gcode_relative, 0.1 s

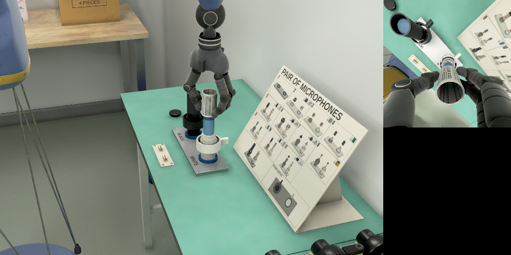R 623 -319 987, -1 1 -100, 63 -78 -1, 35, tips 0 -28 177, 15 29 178, -15 29 178. Base. Camera 138 -1417 1576, 32 82 -48, 93 -37 0

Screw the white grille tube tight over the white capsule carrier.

G91 G1 X0.0 Y-0.2 Z-2.6 A-0.2 B-0.2 C0.0 S19.5
